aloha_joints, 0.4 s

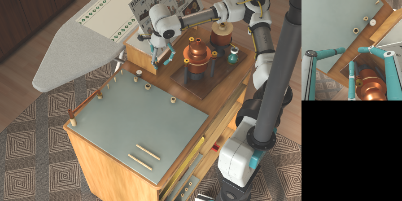R joints 107 56 -103 111 95 -85 134, 570 -286 220, 5 0 -100, 16 -99 1, 39, tips 0 -26 200, 22 13 200, -23 13 200. Torso joints 378. Base. Camera -146 678 1615, 37 -45 -81, -81 -58 -4
[1.873, 0.985, -1.806, 1.932, 1.667, -1.486, 2.338, 0.22, 0.000, -0.026, 0.200, 0.022, 0.013, 0.200, -0.023, 0.013, 0.200, 0.378, 0.000, 0.000, 0.000]

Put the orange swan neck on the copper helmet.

[1.821, 0.714, -1.784, 1.722, 1.646, -1.409, 1.948, 0.22, 0.000, -0.026, 0.200, 0.022, 0.013, 0.200, -0.023, 0.013, 0.200, 0.378, 0.000, 0.000, 0.000]
